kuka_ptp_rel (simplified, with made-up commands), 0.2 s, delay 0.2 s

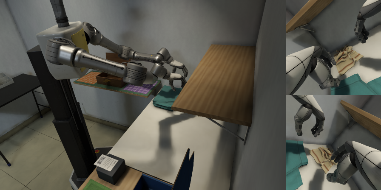R joints 70 22 -98 83 15 -54 99, 714 73 237, 21 5 -98, 94 24 22, 44, tips 14 21 134, 24 82 135, 7 81 135, -12 81 131. L joints 34 37 -39 88 30 -50 28, 752 236 236, 15 -5 -99, -94 29 -15, 45, tips 14 -20 134, 25 -81 136, 7 -81 135, -11 -82 131. Torso joints 918. Base. Camera 547 -1093 904, -7 85 -52, 100 2 -10

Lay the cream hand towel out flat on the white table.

R: PTP_REL {A1 1.86, A2 0.37, A3 0.06, A4 -2.58, A5 2.23, A6 3.73, A7 -1.89}
R: GRIP(44.2)
L: PTP_REL {A1 3.69, A2 -0.98, A3 -0.33, A4 -4.03, A5 2.52, A6 0.25, A7 -1.87}
L: GRIP(45.2)
